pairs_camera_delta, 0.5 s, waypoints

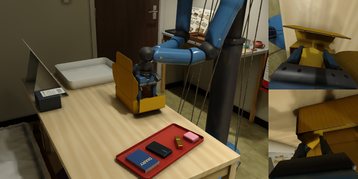R -28 -25 1546, -61 79 4, 42 36 -83, 43. L 59 42 1368, 1 92 40, -91 18 -38, 70. Base. Camera 663, 0 -92 -40

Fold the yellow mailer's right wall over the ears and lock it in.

R: position x=-6 y=+3 z=+14 rotation rx=+0.0 ry=+0.1 rz=-0.2 grip=-43 | L: position x=+3 y=+8 z=+4 rotation rx=+0.1 ry=+0.1 rz=-0.4 grip=+1 | base forward=+0 left=+0 turn_left=+0.0
